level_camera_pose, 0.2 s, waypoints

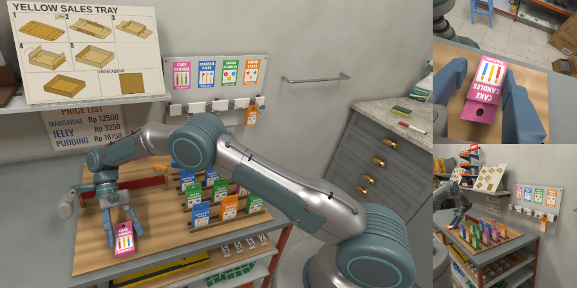R -255 668 422, 24 72 -65, -94 0 -34, 68. Base. Camera 1507, 4 57 82, 100 -7 0
R436667355524572435406500466068 B500500500

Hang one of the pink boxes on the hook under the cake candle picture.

R436668355524572435406500466068
